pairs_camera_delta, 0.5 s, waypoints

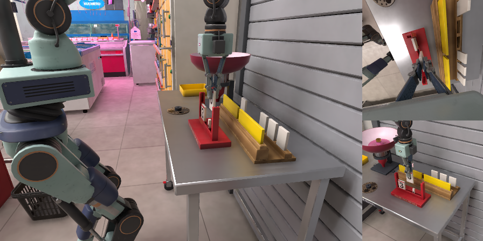R 105 -93 729, 1 93 37, 99 -7 14, 7. Base. Camera 1076, -1 -93 -37

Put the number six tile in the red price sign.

position x=-14 y=+37 z=+11 rotation rx=+0.0 ry=+0.0 rz=+0.1 grip=-7 | base forward=+0 left=+0 turn_left=+0.0
